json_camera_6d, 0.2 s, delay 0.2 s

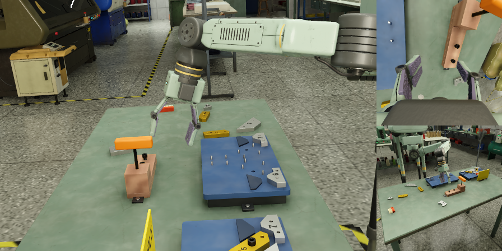R -41 21 982, -26 93 27, -95 -19 -23, 81. Base. Camera 446, -7 -94 -34
{"arm": {"position": [-0.041, 0.021, 0.982], "rotation": [0.164, 0.315, -0.935, -0.953, -0.195, -0.233], "gripper": 0.081}, "base": [0.000, 0.000, 0.000]}

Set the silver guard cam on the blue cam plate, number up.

{"arm": {"position": [-0.131, 0.014, 1.053], "rotation": [0.244, 0.346, -0.906, -0.963, -0.021, -0.267], "gripper": 0.081}, "base": [0.000, 0.000, 0.000]}
